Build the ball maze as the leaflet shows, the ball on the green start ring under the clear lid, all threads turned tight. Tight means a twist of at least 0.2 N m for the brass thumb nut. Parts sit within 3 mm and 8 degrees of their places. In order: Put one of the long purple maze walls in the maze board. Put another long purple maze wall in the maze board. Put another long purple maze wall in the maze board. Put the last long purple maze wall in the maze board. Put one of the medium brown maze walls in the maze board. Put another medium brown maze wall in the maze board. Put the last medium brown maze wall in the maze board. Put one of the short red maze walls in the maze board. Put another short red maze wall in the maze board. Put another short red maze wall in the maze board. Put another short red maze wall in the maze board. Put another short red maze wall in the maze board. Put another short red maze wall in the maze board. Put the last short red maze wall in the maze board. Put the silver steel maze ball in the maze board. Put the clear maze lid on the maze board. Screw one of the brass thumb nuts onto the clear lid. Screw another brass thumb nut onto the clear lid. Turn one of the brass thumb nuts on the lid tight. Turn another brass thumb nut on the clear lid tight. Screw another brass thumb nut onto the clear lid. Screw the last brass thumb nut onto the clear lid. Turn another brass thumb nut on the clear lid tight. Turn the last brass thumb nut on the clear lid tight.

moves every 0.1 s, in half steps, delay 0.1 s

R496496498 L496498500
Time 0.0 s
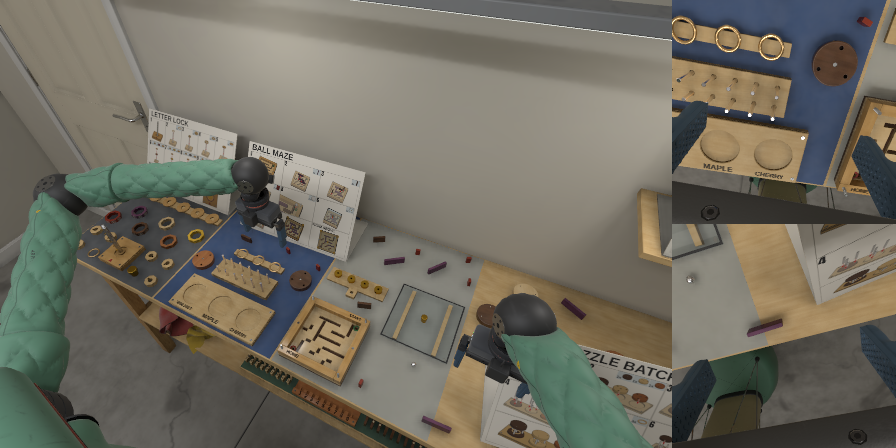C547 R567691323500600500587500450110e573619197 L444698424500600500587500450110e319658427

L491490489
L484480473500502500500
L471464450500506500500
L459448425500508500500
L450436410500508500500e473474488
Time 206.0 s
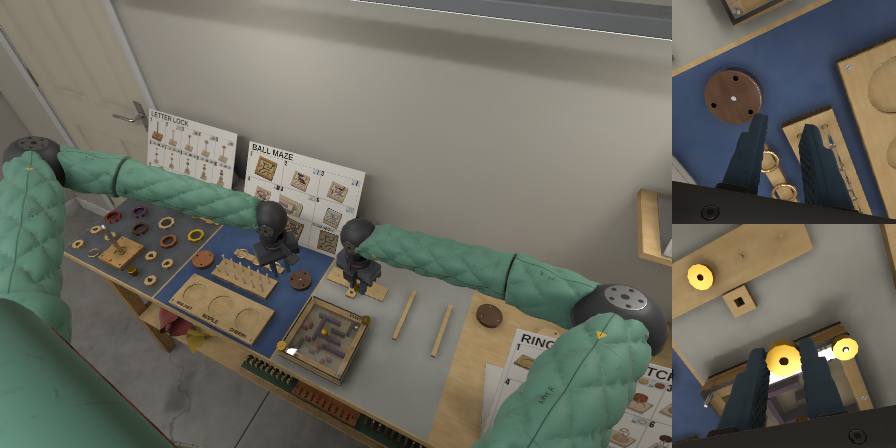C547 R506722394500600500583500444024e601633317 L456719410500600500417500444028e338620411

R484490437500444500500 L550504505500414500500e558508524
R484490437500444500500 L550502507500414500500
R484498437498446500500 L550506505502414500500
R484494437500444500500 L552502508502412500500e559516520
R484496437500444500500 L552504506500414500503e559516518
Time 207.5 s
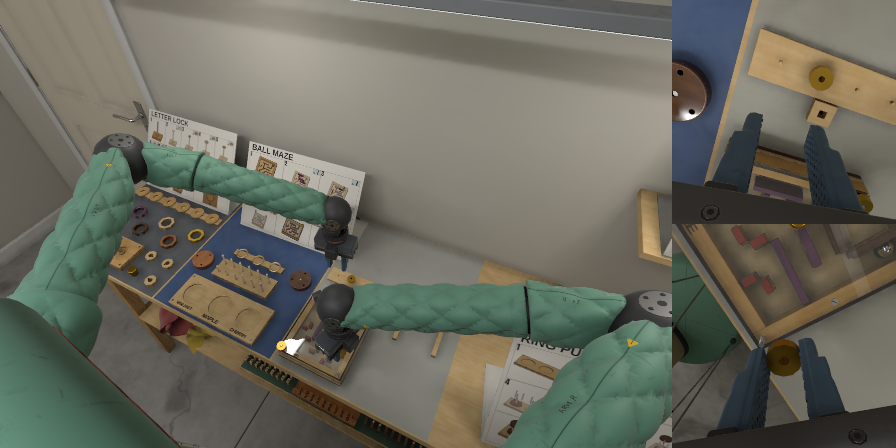C547 R494724347500600500559500581024e606627310 L496726417500600499599500486033e376628421

R492510467500472500500e502506500 L546510507502422500500e554524506
R495512480500484500500 L538514505500434500500e546522503
R499508492 L526518502500456500500
L514516501502476498500
L504510498502490498500
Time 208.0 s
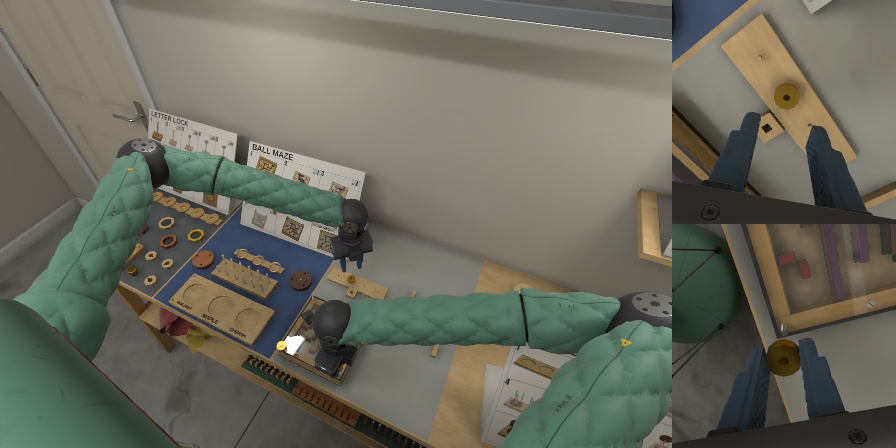C547 R493726343500600500550500587024e606628311 L504730419500600500596500529036e385631422

hold
L498498496500500500500
L500498496
hold
hold
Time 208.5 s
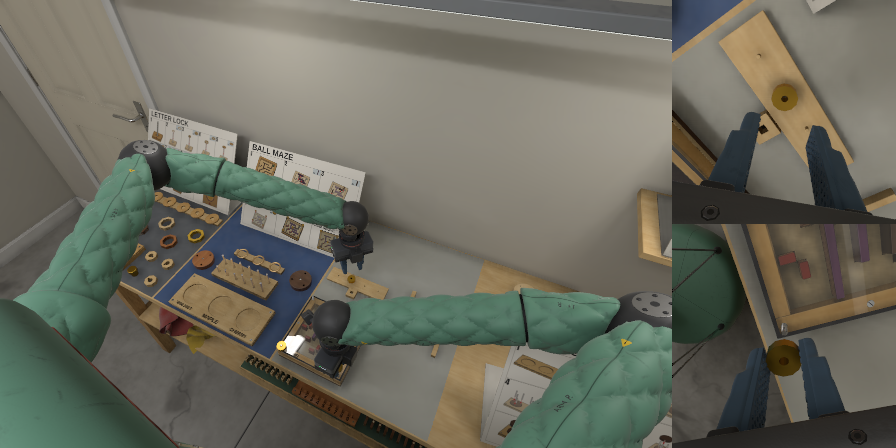C547 R493726343500600500550500587024e606628311 L504730419500600500596500530036e385632421

R498498498
hold
R498498498
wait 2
R500518498 L498518496
R500536498 L498540498500498500500
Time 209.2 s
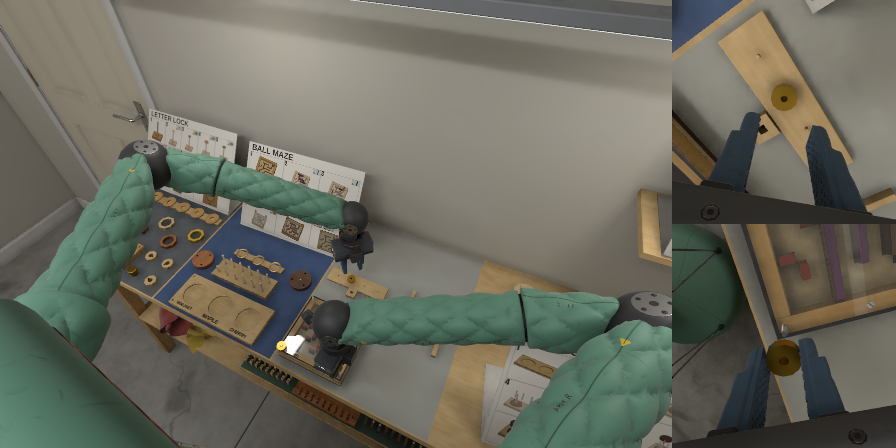C547 R493726343500600500550500587024e606629311 L504730419500600500596500530036e385632421

R500540498 L498556502e520536499
R500528498 L497554510
R500516498 L496544506
R500510496 L498532500
R498508496 L500516498
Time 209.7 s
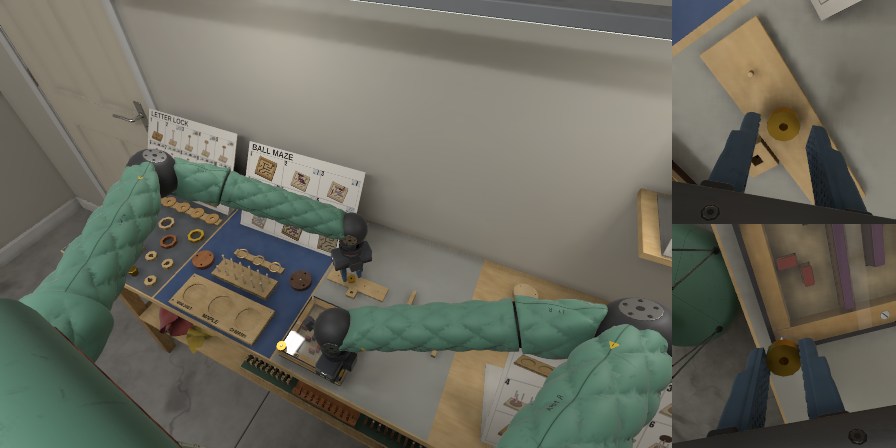C547 R493735344500600500550500587024e605634312 L503744420500600500595500530036e387639421

R498510496
R500510498 L500500498
R500510498
R500506498
R500504498
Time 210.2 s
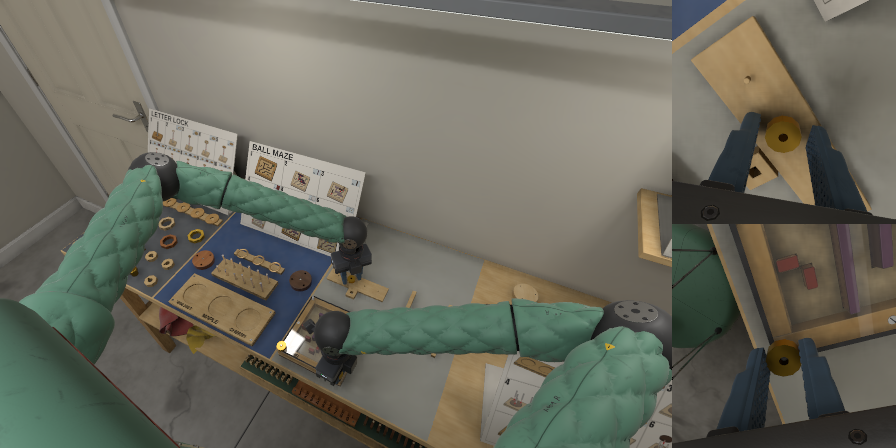C547 R493737343500600500550500587024e605636312 L503746420500600500595500530036e387640421

hold
hold
L500498498500500500464
hold
hold
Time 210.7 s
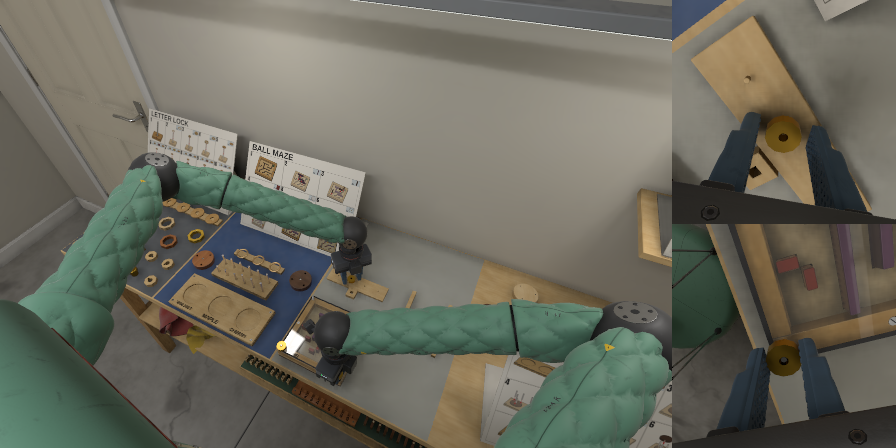C547 R493737344500600500550500587024e605636312 L503746420500600500595500530028e387640421

hold
L498494498
L498480496
L500458496
L501426492e500466502
